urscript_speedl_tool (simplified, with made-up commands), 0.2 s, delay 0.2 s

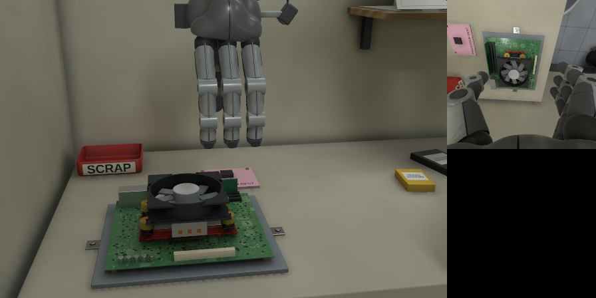R -1 178 647, -1 100 2, 14 2 -99, 137, tips 0 -81 175, 30 79 178, 0 79 178, -30 78 178. Base. Camera 398, 0 34 94, 100 0 0

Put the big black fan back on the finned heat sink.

halt
